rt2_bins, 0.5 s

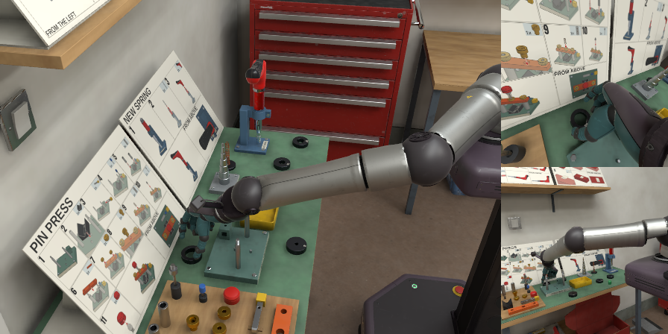R 742 278 43, 31 26 -92, 64 -77 0, 40, tips 15 9 125, 16 85 126, 6 44 74, -10 40 66, -21 39 60. Camera 468 1112 895, 12 -80 -59, -99 -15 0

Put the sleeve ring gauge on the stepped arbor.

0 128 128 128 128 128 128 147 128 128 128 128 128 128 128 128 128 128 128 128 128 128 128
